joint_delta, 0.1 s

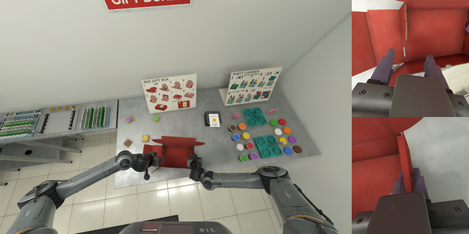R joints 29 32 -110 93 35 -62 80, 319 -128 892, 57 -4 -82, -7 -100 0, 13. L joints 15 47 -65 115 -39 -47 95, 291 114 983, 20 -29 -94, -30 -93 23, 58. Torso joints 697. Base. Head 0 66. Camera 220 0 1807, 41 0 -91, 0 -100 0

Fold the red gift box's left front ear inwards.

R500494491489512503499491 L498550470524528571349499 B500500500
